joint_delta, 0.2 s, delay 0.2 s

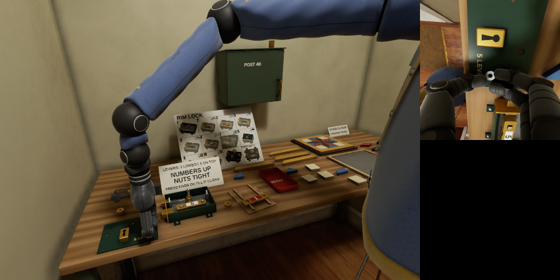R joints 97 -5 -126 91 -54 6 -144, 673 191 8, 0 -1 -100, 86 -51 1, 7, tips 0 -17 159, 15 16 161, -15 9 159. Torso joints 724. Base. Camera 160 427 484, 66 -68 -34, -73 -68 -5

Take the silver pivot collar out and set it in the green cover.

R500500500500500499501501t500499501i500500500m500501500 B500500500
